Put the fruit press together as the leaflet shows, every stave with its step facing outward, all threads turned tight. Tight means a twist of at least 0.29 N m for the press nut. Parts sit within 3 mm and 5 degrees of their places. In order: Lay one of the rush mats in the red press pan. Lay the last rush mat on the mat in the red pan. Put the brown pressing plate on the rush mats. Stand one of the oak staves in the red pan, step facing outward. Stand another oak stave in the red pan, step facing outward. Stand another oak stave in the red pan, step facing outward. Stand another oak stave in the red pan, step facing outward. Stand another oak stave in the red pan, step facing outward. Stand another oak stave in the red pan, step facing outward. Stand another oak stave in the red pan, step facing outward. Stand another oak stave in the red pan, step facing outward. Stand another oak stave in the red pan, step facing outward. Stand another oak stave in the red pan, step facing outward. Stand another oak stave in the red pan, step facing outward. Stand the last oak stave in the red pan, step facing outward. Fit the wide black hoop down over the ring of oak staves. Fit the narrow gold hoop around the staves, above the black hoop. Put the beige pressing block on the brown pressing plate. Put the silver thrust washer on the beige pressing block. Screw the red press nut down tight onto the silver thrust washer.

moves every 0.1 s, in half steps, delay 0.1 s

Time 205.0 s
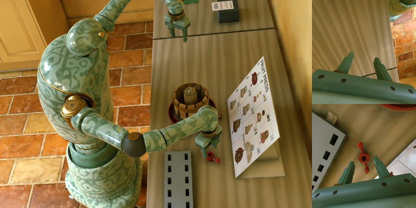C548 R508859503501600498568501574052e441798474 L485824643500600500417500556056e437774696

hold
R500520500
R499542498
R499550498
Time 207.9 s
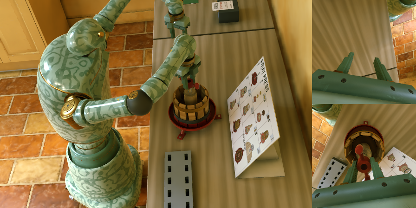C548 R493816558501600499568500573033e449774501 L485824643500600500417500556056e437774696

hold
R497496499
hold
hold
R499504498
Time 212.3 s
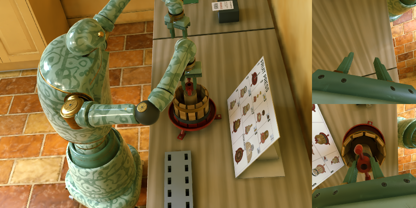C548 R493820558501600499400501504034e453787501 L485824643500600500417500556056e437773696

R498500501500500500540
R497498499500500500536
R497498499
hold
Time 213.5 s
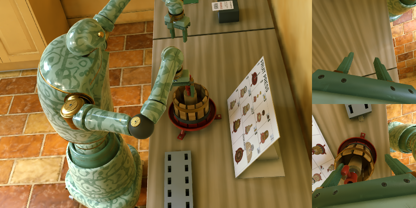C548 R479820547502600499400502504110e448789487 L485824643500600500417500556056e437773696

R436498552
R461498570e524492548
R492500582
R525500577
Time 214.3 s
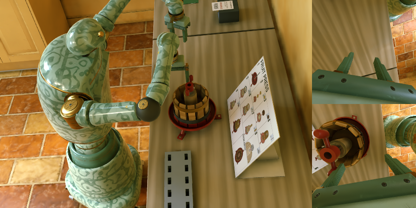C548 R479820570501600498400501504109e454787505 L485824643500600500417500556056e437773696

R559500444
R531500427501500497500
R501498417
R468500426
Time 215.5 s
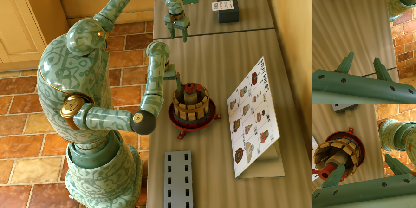C548 R467821560502600499400502504110e450789491 L485824643500600500417500556056e437773696

R559502556e523500565
R575502525
R581502493
R570500461
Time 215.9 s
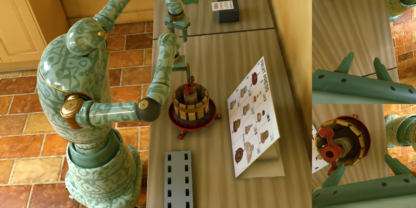C548 R482821569501600499400501504109e455787505 L485824643500600500417500556056e437773696

R551500437
R522500422
R492498417
R461498430
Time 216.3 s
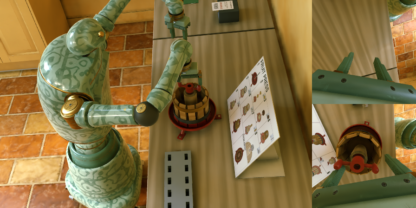C548 R489821557501600499400501504109e453787499 L486824643500600500417500556056e437773696

R435500450
R421500481
R419500511
R429500542
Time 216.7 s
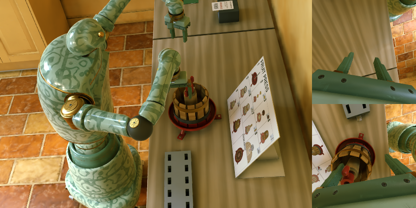C548 R476822548502600499400502504110e447788485 L486824643500600500417500556056e437773696

R450500565
R478500578
R510500580
R543502568
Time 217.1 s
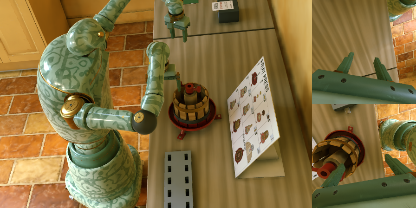C548 R468822564502600499400502504110e452789496 L485824643500600500417500556056e437773696

R566502548
R566502521
R549500496
R530500488
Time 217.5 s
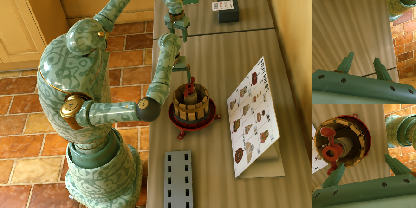C548 R479822570501600499400501504109e454787505 L486824643500600500417500556056e437773696

R512498492
hold
hold
R504500498
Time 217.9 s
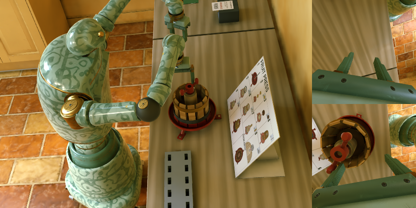C548 R482822569501600499400501504109e454787504 L485824643500600500417500556056e437773696

R516500492
R531502482
R537504462
R532502438
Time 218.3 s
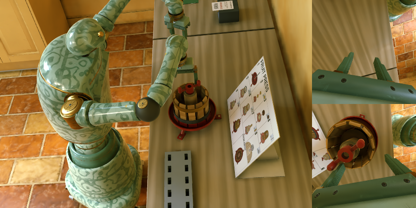C548 R487822566502600499400502504109e454786504 L485824643500600500417500556056e437773696

R508500425
R482498427
R457498441e473510437
R439498459e474514444
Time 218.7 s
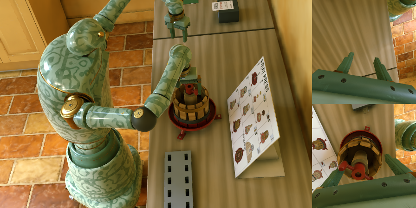C548 R486823550502600499400502504110e449788490 L486824643500600500417500556056e437773696

R428500484
R426500508
R432500534
R447500551
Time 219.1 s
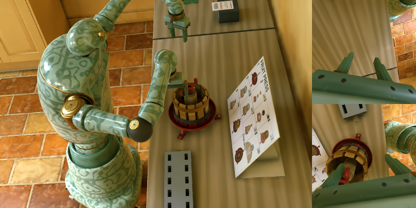C548 R471823550502600499400502504110e447790485 L486824643500600500417500556056e437774696

R472500552
R494500541
R502498521
R501498506
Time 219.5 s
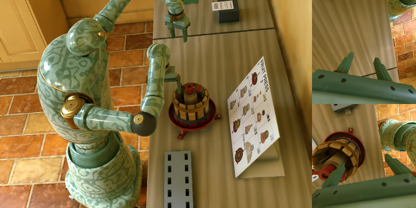C548 R467823559501600499400502504109e451790491 L486824643500600500417500556056e437773696

hold
hold
hold
R500500504
R500500509
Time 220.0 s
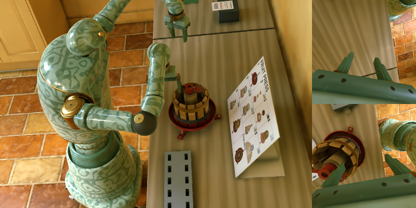C548 R468823559502600499400502504110e451790492 L485824643500600500417500556056e437773696

R501500511
R501500511
R501500511
R501500511
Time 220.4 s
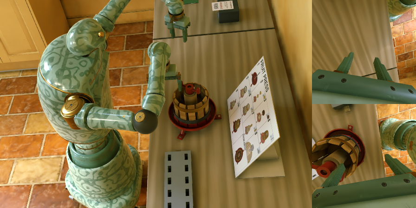C548 R468823561502600499400502504110e452790494 L486824643500600500417500556056e437773696

R501500511
R501500511
R501502511
R502502513
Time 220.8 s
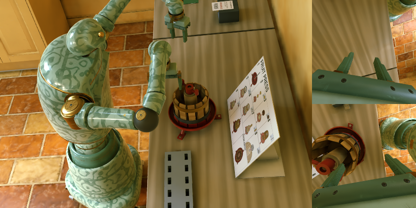C548 R469823563502600499400502505110e452790495 L486824643500600500417500556056e437773696

R504502512
R504500512
R505500511
R501500502500500500500
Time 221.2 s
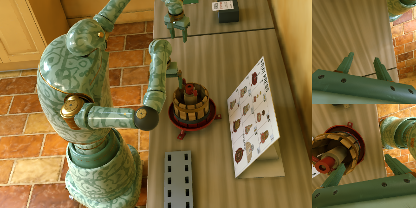C548 R469823564502600499400502506108e453790497 L485824643500600500417500556056e437773696

R498500501500496500500
hold
hold
hold
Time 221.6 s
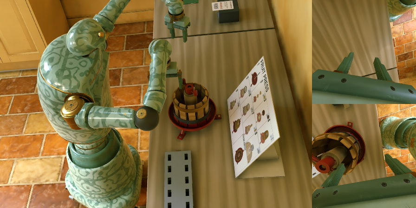C548 R469823564502600499400502506109e453790497 L485824643500600500417500556056e437774696

hold
R501502511
R503502514501496502500
R503502514
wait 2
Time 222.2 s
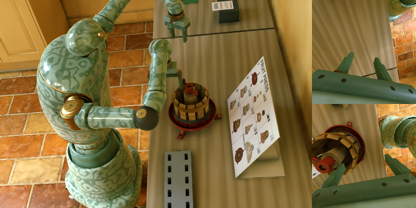C548 R469823564502600500400502507109e453790497 L485824642500600501417500556056e437773696

hold
R496496502501494502500
R492488493
R491468491499496503500
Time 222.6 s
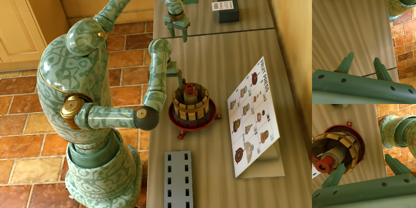C548 R469822565501600500400501507110e453790497 L485824643500600500417500556056e437774696

R494450492
R491446487
R485452474
R472462452
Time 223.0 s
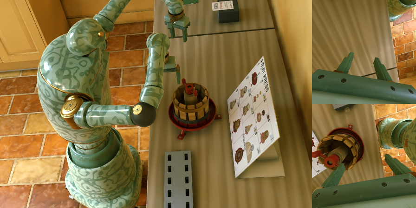C548 R467811561501600499400501506110e450782495 L486824643500600500417500556056e437773697

R459472431
R453484423
R456494424
R465508442
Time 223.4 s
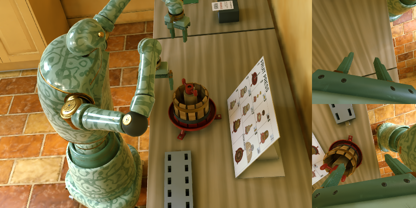C548 R460807547501600500400501506110e444780484 L485824643500600500417500556056e437774696

R476518461
R488514479
R495504494
hold
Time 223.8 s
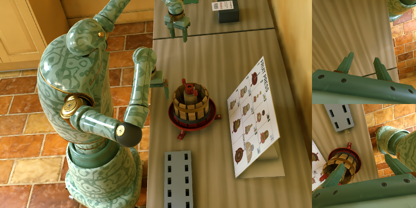C548 R456810539501600500400501506110e438783475 L486824643500600500417500556056e437774696

hold
hold
hold
hold
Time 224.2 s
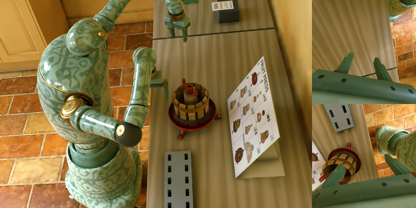C548 R456810540500600499400500506110e438783475 L486824643500600500417500556056e437774696

hold
hold
hold
hold
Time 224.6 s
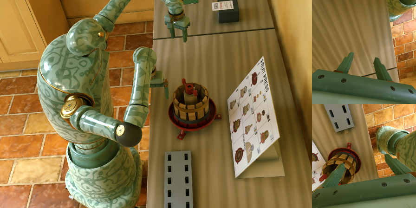C548 R456810540500600499400500506110e438783475 L485824643500600500417500556056e437773696

done
